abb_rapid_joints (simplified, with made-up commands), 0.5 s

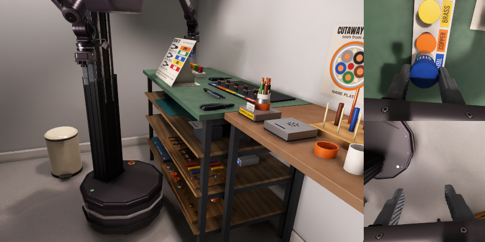R joints 35 97 -101 138 -30 -37 79, 137 -306 970, 0 0 -100, 50 -87 1, 58. L joints -1 105 -82 68 -8 37 44, 101 760 1008, 1 0 -100, -68 -73 0, 39. Torso joints 931. Base. Camera 971 -1059 1187, -43 83 -35, 88 47 2
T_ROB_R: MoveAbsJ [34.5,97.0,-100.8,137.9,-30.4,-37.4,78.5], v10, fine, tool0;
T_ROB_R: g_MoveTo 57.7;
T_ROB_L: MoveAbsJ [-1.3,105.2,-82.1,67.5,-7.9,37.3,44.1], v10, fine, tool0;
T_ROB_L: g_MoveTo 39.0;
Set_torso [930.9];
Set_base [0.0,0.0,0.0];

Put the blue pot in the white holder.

T_ROB_R: MoveAbsJ [34.5,97.2,-100.8,137.8,-30.3,-37.2,78.3], v50, fine, tool0;
T_ROB_L: MoveAbsJ [-1.2,105.5,-82.1,67.9,-7.9,37.1,44.2], v50, fine, tool0;
T_ROB_L: g_MoveTo 0.0;
Set_base [-19.8,18.4,0.0];
